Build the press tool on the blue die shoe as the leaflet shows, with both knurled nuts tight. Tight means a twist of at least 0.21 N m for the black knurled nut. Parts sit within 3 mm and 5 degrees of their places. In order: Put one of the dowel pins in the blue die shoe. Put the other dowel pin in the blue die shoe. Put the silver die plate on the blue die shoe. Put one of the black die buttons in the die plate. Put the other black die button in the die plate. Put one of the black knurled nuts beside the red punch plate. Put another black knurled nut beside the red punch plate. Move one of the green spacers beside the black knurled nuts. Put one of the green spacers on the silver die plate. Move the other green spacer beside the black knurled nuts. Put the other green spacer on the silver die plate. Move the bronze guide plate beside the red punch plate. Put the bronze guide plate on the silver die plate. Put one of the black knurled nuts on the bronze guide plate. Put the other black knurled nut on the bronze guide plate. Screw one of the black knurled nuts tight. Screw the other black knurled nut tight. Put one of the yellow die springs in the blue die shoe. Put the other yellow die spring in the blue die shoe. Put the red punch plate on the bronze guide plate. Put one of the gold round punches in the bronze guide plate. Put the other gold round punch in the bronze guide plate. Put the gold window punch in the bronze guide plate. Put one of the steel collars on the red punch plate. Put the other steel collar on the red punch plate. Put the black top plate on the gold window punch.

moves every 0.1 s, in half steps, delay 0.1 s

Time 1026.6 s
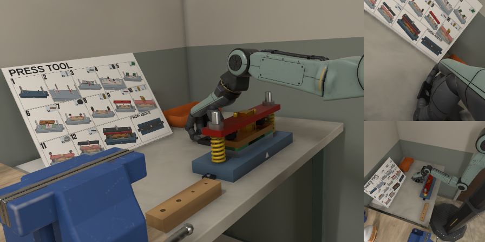C514 R515582482500600499427500568026t522525630i523587630m508553583r487549574e595527399

R501478502496500506500i502483494m500500496r500501497
R501476502495500504500
R501478502495500504500m500500497r500501497
R501480502495500504500
R501482502495500504500m500501498r500501498
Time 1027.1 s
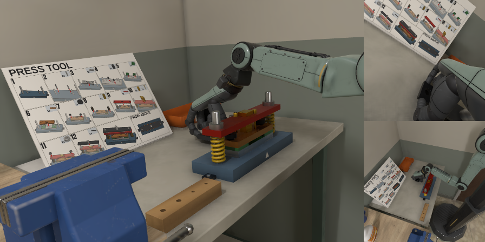C514 R515578483495600495427500568026t522525630i522588630m508553578r487550569e595526399

R501480502495500504500
R503476501495500504500
R503476501495500504500
R503480501495500504500
R503478503493500505500
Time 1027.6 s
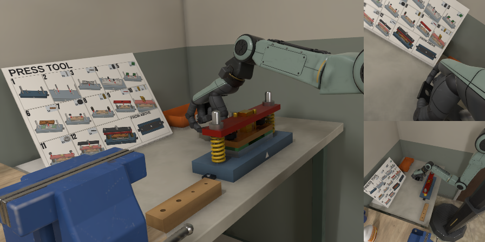C514 R516573483491599490427500568027t522525630i522588630m508554576r487551568e594526401

R503474503494500507500
R504470505492500507500
R507468506490500508500
R507464506490500508500
R506466508490500508500
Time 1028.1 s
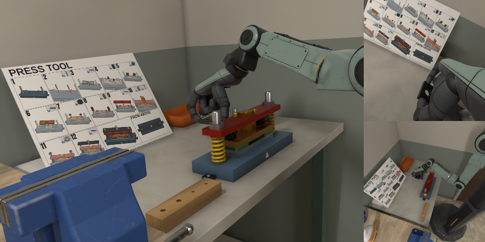C514 R516566484484597483427500568027t522525630i522588630m508554576r487551568e593526403

R498476512494504507500
R489484515497508503500
R483490518498512501500
R482494520498512501500
R482496520500512500500
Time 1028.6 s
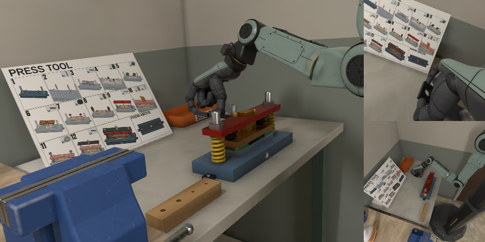C514 R514562488479596480431500573027t522525630i522588630m508554576r487551568e591526406

R485494521502512499500
R485494521501512502500
R485496521500514500500
R485496521500514500500
R486494523502512499500
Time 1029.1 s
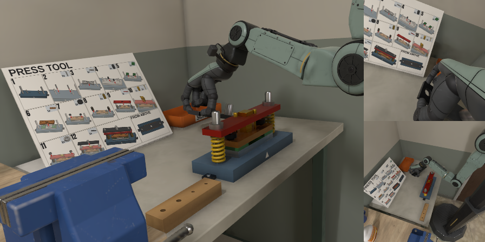C514 R508562494476596482442501581027t522525630i522588630m508554576r487551568e588525411

R486494523502512499500
R486494523501512502500
R488496522501512502500
R488494524500514500500
R488494524500514500500
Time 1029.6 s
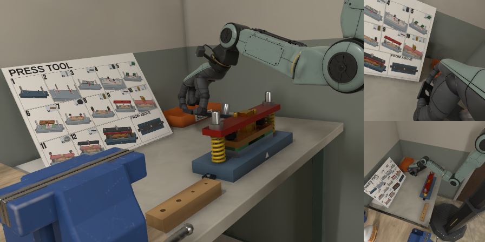C514 R505562500475596485451500587027t522525630i522588631m508554576r487551568e586525414

R488494524502512499500
R490494523502512499500
R490494523500512500500
R491494525500512500500
R491494525503512501500
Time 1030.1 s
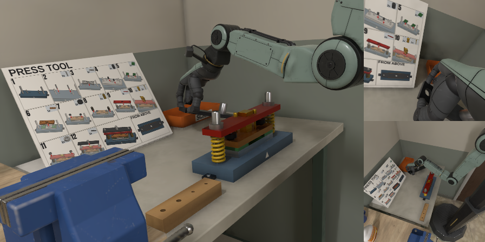C514 R501562507473596488461501592027t522525630i522588631m508554576r487551568e582524418

R493496525503512501500
R493494525500514500500
R494494526500514500500
R494494526500512500500
R495494526502512499500
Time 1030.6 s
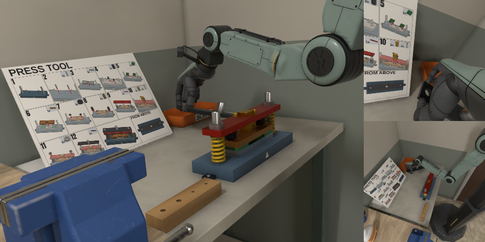C514 R499562514472596492473501596027t522525629i522588631m508554576r487551568e578522422

R495494526502512499500
R497494525500512500500
R496494528500514500500
R498494527502514499500
R498494527502512499500
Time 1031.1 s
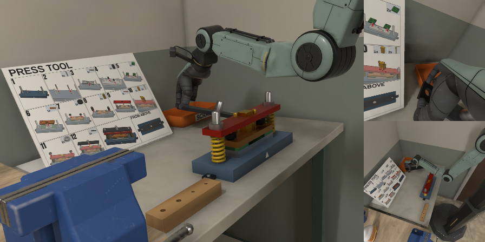C514 R497562522471596495485500599027t522525629i522588631m508554576r487551568e574520427

R498494527501512502500
R500494526500512500500
R500494526500512500500
R500494526502512499500
R502494525502514499500
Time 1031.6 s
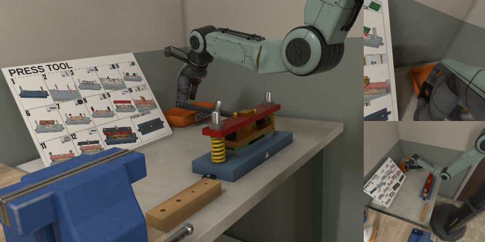C514 R496562531471596499498500600027t522525629i522588631m508554576r487551568e570517432

R502492525500514500500
R502494527500512500500
R502494527502512499500
R504494526502512499500
R504494526501512502500
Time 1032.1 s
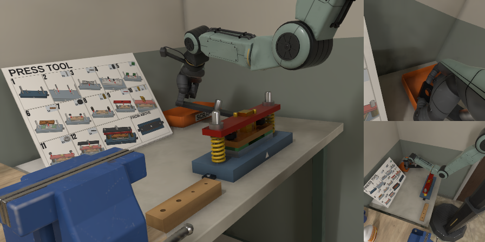C514 R497562537471596502508500600027t522525629i522588631m508554576r487551568e567514436

R506494526500514500500
R505494524500512500500
R503494514502508499500
R503494503
hold
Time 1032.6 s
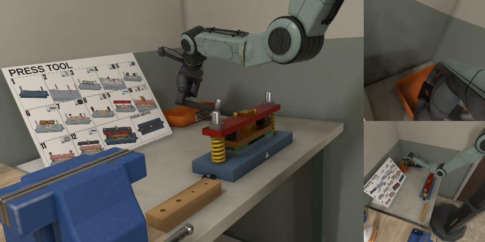C514 R497562543471596505518500598027t522525629i522588631m508554576r487551568e564511441

hold
R502494499
hold
R502494506500502500500
R505494517500508500500
R508494525501512502500
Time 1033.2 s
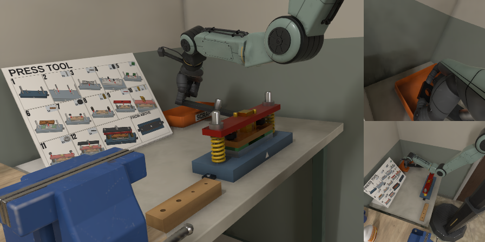C514 R497562544472596505519500598027t522525629i522588631m508554576r487551568e564511441

R508494525501512502500
R508494525500512500500
R511492526502514499500
R510494524502514499500
R510494524500512500500
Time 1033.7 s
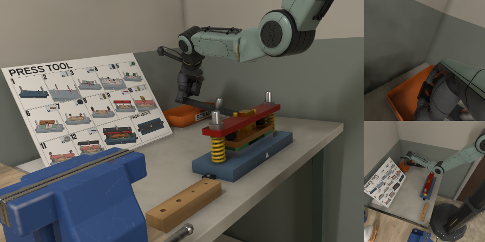C514 R499562551472596509530500595027t522525629i522588631m508554576r487551568e561507446

R512494525500512500500
R512492525502512499500
R512494523500512500500
R512492523500514500500
R514492523502514499500
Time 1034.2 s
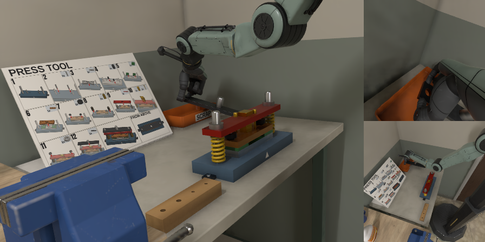C514 R502562559473596512541500591027t522525629i522588631m508554576r487551568e558503452

R514494523502512499500
R512498519499510498500
R505502513498506496500
R500508506498504494500
R497510503497502493500
